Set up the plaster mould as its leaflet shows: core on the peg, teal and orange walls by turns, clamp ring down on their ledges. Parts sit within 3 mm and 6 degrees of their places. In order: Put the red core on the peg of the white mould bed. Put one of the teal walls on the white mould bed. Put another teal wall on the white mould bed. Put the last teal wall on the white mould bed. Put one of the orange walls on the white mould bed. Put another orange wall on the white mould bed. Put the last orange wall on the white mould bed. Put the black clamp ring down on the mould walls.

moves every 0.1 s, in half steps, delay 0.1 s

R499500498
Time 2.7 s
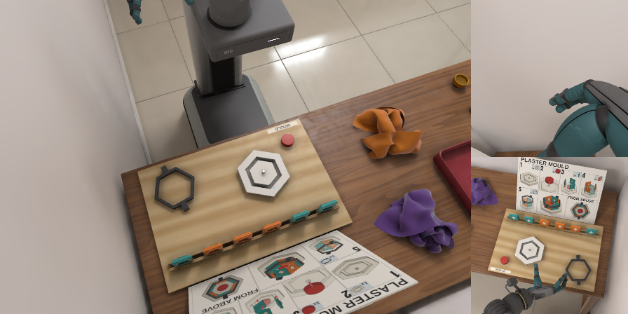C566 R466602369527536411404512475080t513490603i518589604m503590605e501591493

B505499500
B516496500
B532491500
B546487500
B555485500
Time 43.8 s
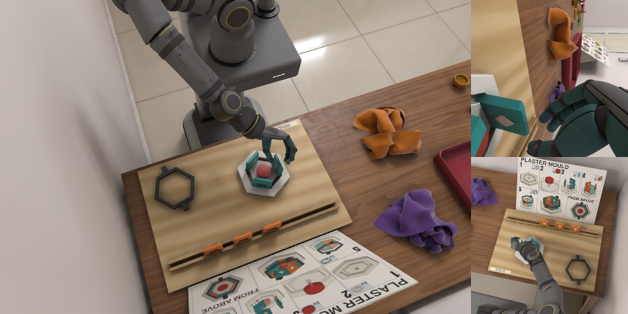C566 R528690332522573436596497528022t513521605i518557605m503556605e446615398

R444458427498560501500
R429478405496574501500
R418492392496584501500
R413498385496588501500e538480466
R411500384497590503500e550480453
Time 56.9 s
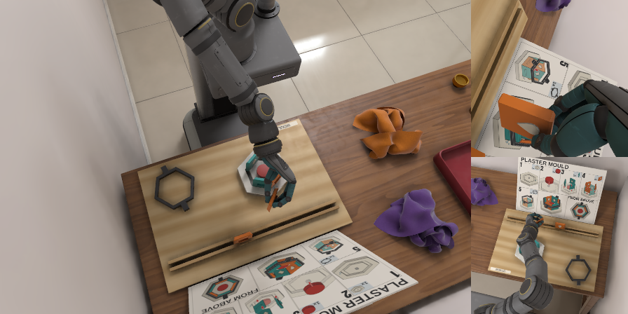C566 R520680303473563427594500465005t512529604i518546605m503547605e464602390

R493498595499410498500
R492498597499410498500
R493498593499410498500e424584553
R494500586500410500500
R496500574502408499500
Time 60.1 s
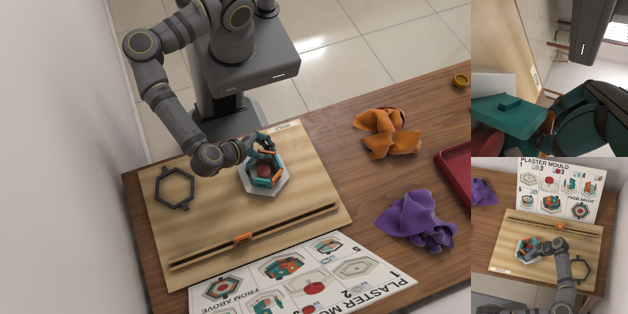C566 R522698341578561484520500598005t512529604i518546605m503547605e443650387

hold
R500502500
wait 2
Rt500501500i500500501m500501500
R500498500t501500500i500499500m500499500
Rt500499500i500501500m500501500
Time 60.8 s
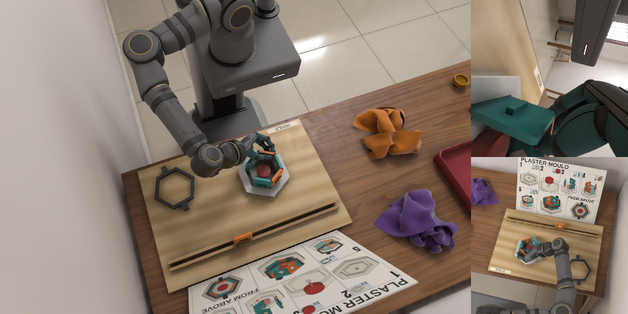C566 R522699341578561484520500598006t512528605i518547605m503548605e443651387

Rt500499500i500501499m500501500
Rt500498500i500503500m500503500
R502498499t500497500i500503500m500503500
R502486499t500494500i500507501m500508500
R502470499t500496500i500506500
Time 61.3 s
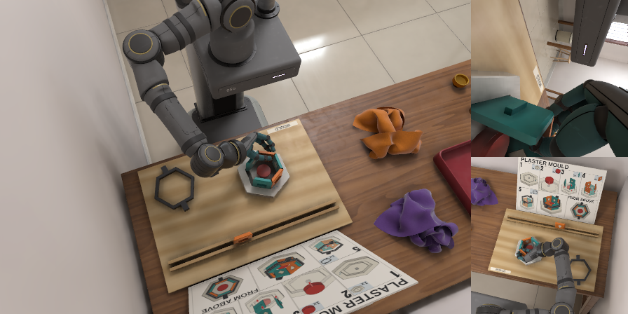C566 R522699341578561484520500598014t512524605i518551605m503552606e443651387

R499444498501502502500i499505500
R499422498501506504500
R500418496504520511500
R502428493508536521500i500501500
R499452487511554530500
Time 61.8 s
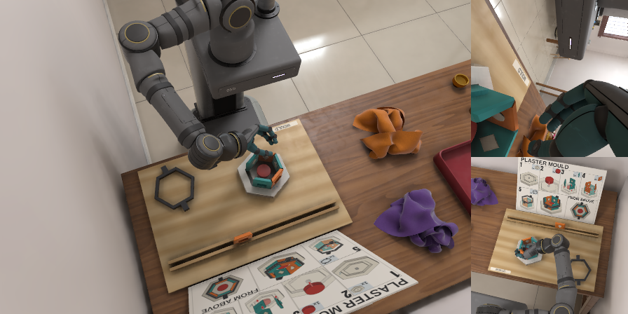C566 R522687340575564481525500597021t512522605i518556605m503557606e442645389

R498474479518566536500
R496488472521572539500
R495494464527576537500
R493496453530576533500
R492496445533576530500
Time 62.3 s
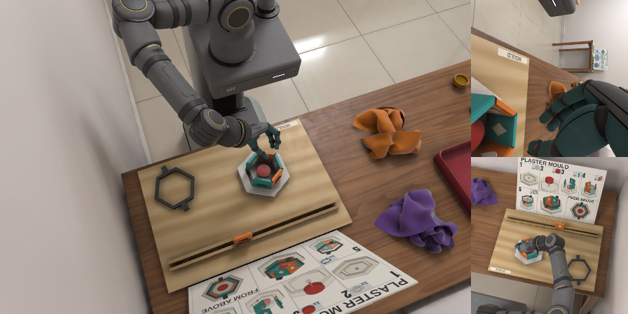C566 R520683335543583464565500576022t512522605i518556605m503557606e441630394

R488496434536576527500
R485496427539576524500
R480496420542576520500
R479496412542576516500
R474498405543576511500
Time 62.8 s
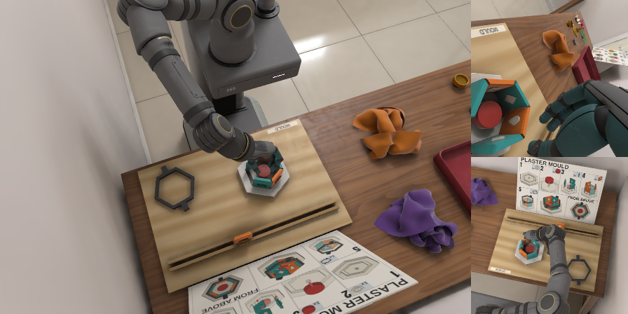C566 R516683322510596474594499533022t512522605i518556605m503557606e450617389

R472498399543576507500
R470498400546576502500
R472498404546576497500
R472500410544576492500
R473502418543576488500
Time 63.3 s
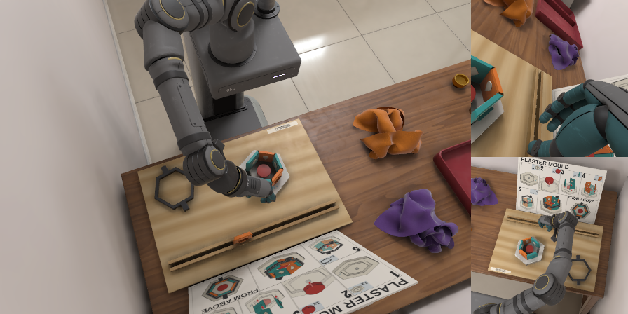C566 R510683302502600507597500477022t512522605i518556605m503557606e463619376

R474502426540576482500
R475502435541576478500
R478502442537576473500
R479502450535574469500
R480504458530576467500
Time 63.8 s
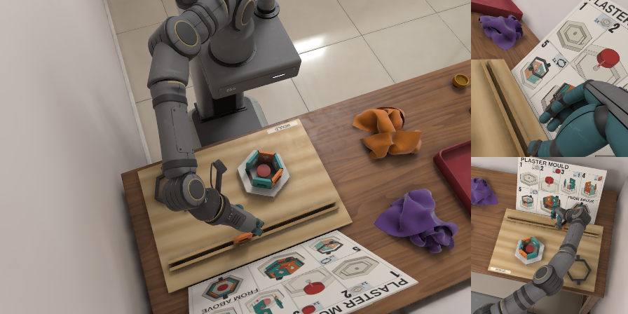C566 R506683291522594526576500435022t512522605i518556605m503557606e467626370

R482506469527574464500e465512514
R485522478521566466500
R488540485516556470500
R494566490509536479500
R496586495505522490500
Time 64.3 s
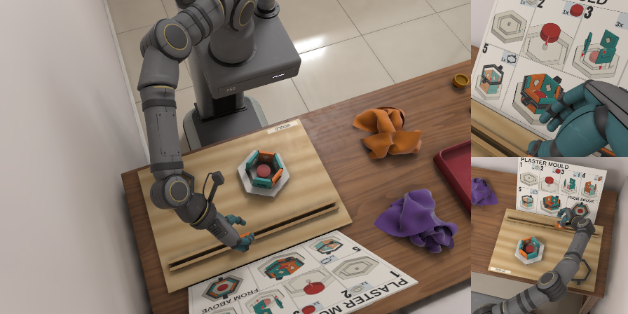C566 R504687285554581524540500408022t512522605i518556605m503557606e462629372

R499582498
R500566500
R500538500
hold
hold
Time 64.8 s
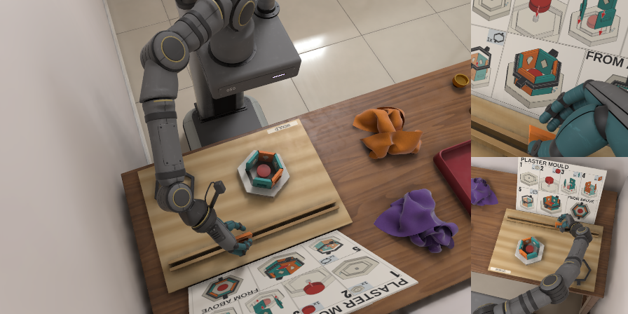C566 R504700285558579521534500406022t512522605i518556605m503557606e460636372

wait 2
Rt500509500i500493501m500491500
hold
Ri500493500
Ri500494499
Rt501502499m500498499
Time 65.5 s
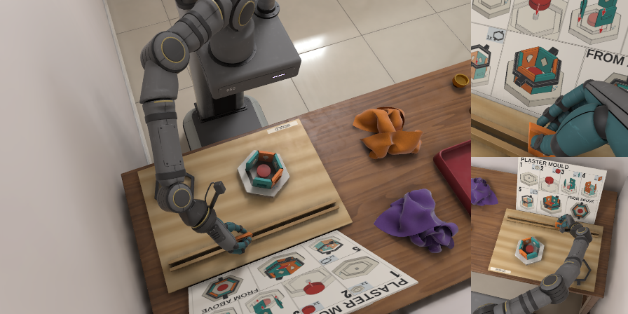C566 R504700285558579521534500406008t512529605i518550606m503549606e460636371

Rt501504498m500497498
Rt501505498i500496499
Rt501507498i500495499m501497498
Rt501508498i499494498
Rt501509498i499493498
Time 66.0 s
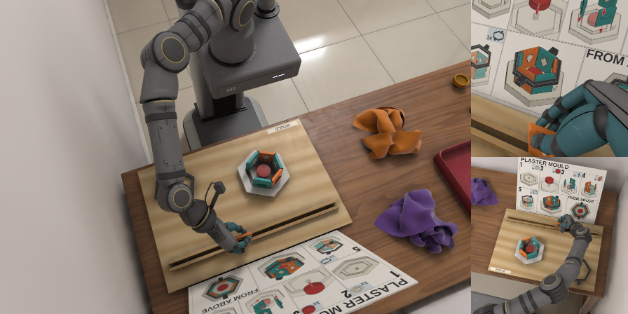C566 R504700285558579521534500406005t513529604i518547606m504548605e460636371

hold
hold
hold
hold
R500498500
R500488500
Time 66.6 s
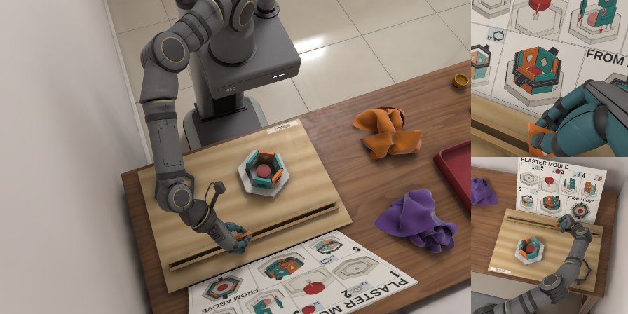C566 R504700285558579521534500406005t513530605i518547606m504548605e460636371

R501470502
R501440504500506500500
R501414508500514500500
R503398520500536500500
R505400536500556500500
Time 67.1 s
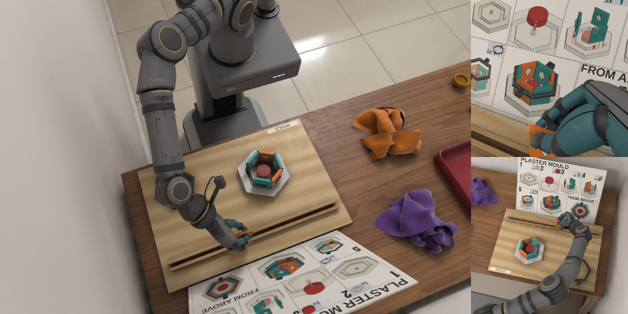C566 R504691285558579518530500405005t512530605i518547606m504548605e459631373

R507424557500574500500
R508454576501582502500
R510480594501586502500
R513494606501588502500
R516502614503588501500
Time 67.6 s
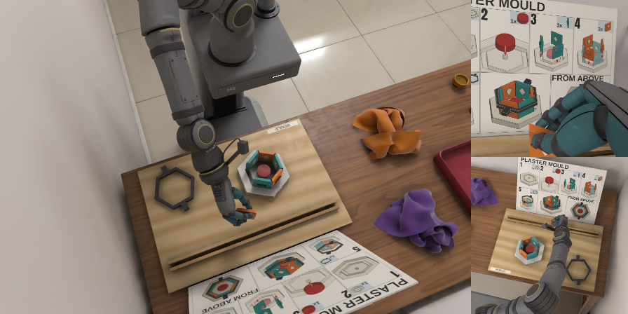C566 R506678296560579488480500402005t512530605i518547606m504548605e461604391

R515504616503588501500
R515504612503588501500
R514502604501590502500
R512504587501590502500
R511506573503586503500
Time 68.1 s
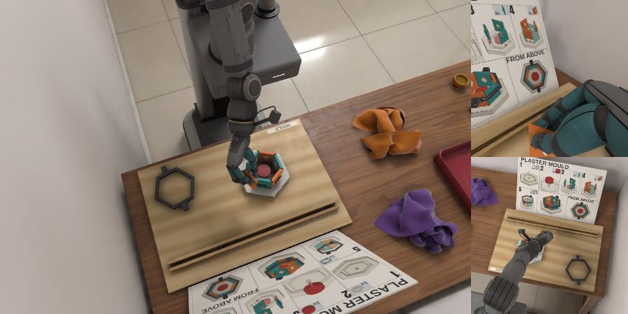C566 R508678317542579456427500431005t512530605i518547606m504548605e485586406

R510512554505574502500
R511516539507556502500
R509514522504534500500
hold
hold
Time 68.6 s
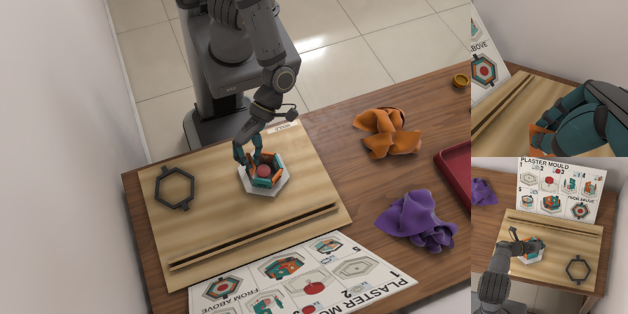C566 R508680326519580444405500468005t512530605i518547606m504548605e492585404

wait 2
R501500497
hold
R499500498497500499500
R499502496490500495500
R499506498487500494500
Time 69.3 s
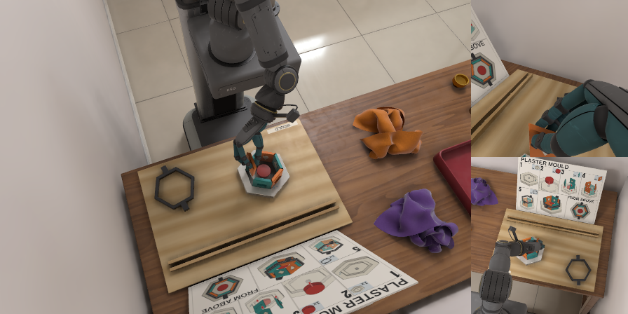C566 R509681326519580443405500469005t512530605i518547606m504548605e492586403

R499508498
R500514500
R499524498e483514466
R500540500e476524449
R502554499e472536433
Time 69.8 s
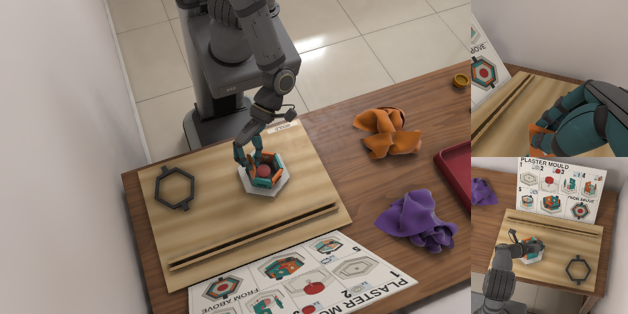C566 R509683326521577439405501469005t512530605i518547606m504548605e491587400

R502560499
R502558499
R500550500
R500540500
R500530500
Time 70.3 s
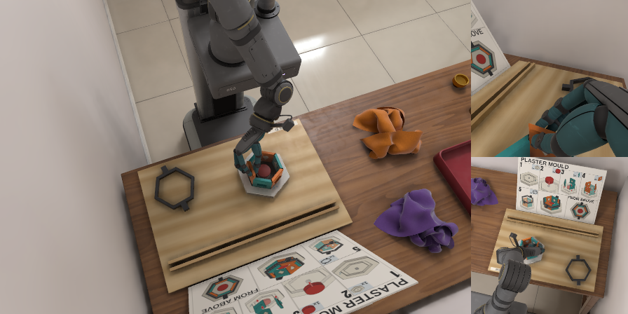C566 R509694326521577439405501469005t512530605i518547606m504548605e487594388

R500524500
R500516500
hold
hold
hold
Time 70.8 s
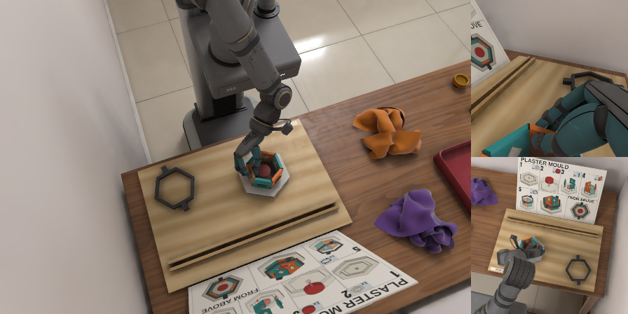C566 R509698326521577439405501469005t512530605i518547606m504548605e486598383

Rt500501500i500500499m499500501
Ri500500499m499500500
Rt500499500i500501500m500501500
hold
Rt500498499i500501500m501502499
R499496498t500498500i500502500m501503500
R499486498t500495500i500507500m500506500
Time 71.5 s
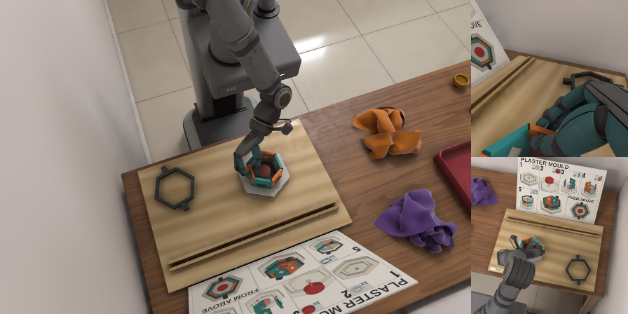C566 R509698326521577439405501469009t512528605i518549606m504550605e486598383

R499472498t500490500i500512500m500511501
R496448500t501486500i500516500m499514501
R491430499503502501500t501483500i500517500m499515501
R471432496512504504500t500482500i500517500m499517500
R446446493522508507500t500482500i500518500m500519500
